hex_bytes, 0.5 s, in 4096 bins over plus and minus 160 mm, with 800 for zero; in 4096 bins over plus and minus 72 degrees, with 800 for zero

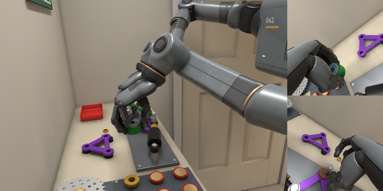R -60 287 740, 3 99 -12, -98 0 -20, 22, tips 17 19 108, 26 73 109, 6 44 75, -13 40 66. L -44 258 524, 1 100 -1, 98 -1 22, 32, tips 17 -20 123, 25 -68 125, 6 -68 125, -14 -43 56. Base. Camera 395, -2 31 95, 100 5 0

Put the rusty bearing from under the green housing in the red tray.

7AD805AA9800800800C47800800800800800800800800800800800800800800800800800800D31800800800800800800800800800800800800800800800
